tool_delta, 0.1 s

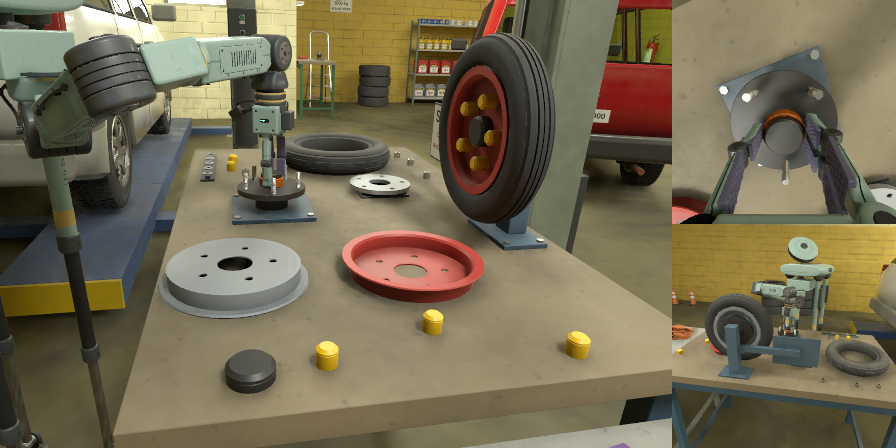R -128 278 1016, 0 100 0, 15 0 99, 50. Base. Camera 357, 1 35 93, 100 -3 0

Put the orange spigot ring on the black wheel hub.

R500500504500500500492 B500500500
